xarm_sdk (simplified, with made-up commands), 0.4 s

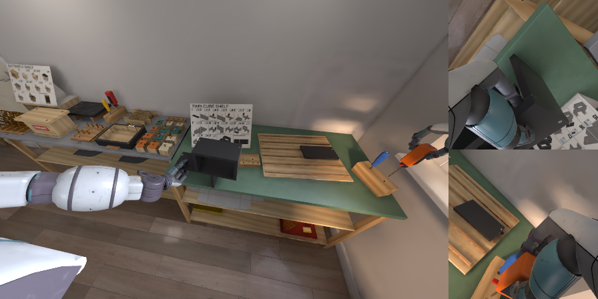R 715 -745 301, 1 0 -100, 95 33 1, 35, tips 21 28 153, 30 83 155, 6 84 154. L 604 308 121, 96 -27 0, 0 0 100, 10, tips 20 -37 155, 29 -67 153, 6 -67 154. Base. Camera 129 13 756, 70 12 -71, 17 -99 0
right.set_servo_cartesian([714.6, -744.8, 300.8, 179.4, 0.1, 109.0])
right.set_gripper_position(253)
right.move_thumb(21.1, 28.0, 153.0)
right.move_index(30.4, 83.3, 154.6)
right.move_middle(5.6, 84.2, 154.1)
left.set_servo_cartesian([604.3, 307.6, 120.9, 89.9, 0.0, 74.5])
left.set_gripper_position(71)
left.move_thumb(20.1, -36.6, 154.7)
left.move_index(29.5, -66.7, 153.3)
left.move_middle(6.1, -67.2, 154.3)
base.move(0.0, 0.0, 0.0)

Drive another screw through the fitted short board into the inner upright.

right.set_servo_cartesian([715.0, -743.9, 302.2, 179.4, 0.2, 109.0])
right.set_gripper_position(145)
right.move_thumb(25.4, 69.2, 138.0)
right.move_index(29.4, 54.6, 144.4)
right.move_middle(6.1, 70.3, 149.0)
left.set_servo_cartesian([604.4, 296.6, 119.9, 90.0, 0.0, 74.5])
left.set_gripper_position(0)
left.move_thumb(22.1, -55.9, 149.8)
left.move_index(29.4, -57.7, 149.9)
left.move_middle(6.6, -62.7, 152.1)
base.move(0.0, 9.5, 0.0)
